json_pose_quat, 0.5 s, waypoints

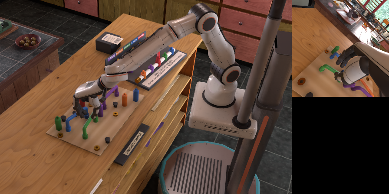R 633 354 112, 0 -1 -100, 100 -8 0, 28, tips 21 42 177, 34 91 178, 9 91 178, -14 57 93, -30 55 84. Base. Camera 160 1437 1234, 15 -74 -65, -97 -23 5
{"arm": {"position": [0.633, 0.354, 0.112], "rotation": [0.002, 0.735, 0.678, -0.005], "gripper": 0.028, "thumb": [0.021, 0.042, 0.177], "index": [0.034, 0.091, 0.178], "middle": [0.009, 0.091, 0.178], "ring": [-0.014, 0.057, 0.093], "little": [-0.030, 0.055, 0.084]}, "base": [0.000, 0.000, 0.000]}

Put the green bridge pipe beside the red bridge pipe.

{"arm": {"position": [0.633, 0.357, 0.111], "rotation": [0.002, 0.734, 0.679, -0.002], "thumb": [0.021, 0.041, 0.177], "index": [0.034, 0.090, 0.178], "middle": [0.009, 0.090, 0.178]}}
